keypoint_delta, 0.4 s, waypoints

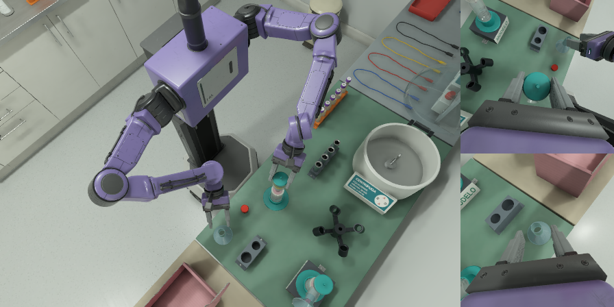R -117 1105 230, 6 75 -65, -100 0 -10, 54. L 102 972 342, -26 83 -50, -89 0 46, 51. Base. Camera 1202, -6 91 42, 100 7 0

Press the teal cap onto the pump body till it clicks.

R500500500 L499524500506500496495501503 B500500500
